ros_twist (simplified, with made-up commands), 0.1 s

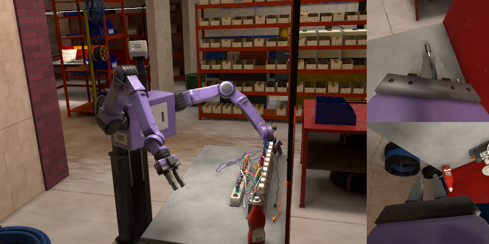R 574 -291 187, 68 -6 -73, 9 100 0, 27. L 509 639 18, 2 64 -77, 100 -4 0, 27. Base. Camera 1528 -1254 859, -66 70 -29, 73 68 -5

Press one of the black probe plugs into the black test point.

right_twist: {linear: {x: 0.000, y: 0.000, z: 0.000}, angular: {x: 0.00, y: 0.00, z: 0.00}}
right_gripper: {position: 0.027}
left_twist: {linear: {x: -0.001, y: 0.005, z: 0.005}, angular: {x: 0.00, y: 0.00, z: 0.00}}
left_gripper: {position: 0.027}
cmd_vel: {linear: {x: 0.000, y: 0.000}, angular: {z: 0.00}}
